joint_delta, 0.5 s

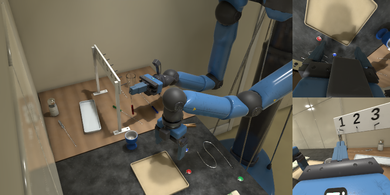R joints 12 -5 125 26 -22 157, 593 -289 174, 99 -4 16, -4 -100 0, 0. L joints -26 53 62 0 -115 26, 636 -50 66, 0 0 -100, 0 -100 0, 94. Torso joints 575. Base. Camera 1152 336 796, -56 -55 -62, -71 71 1

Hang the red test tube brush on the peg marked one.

R504525467517505482499
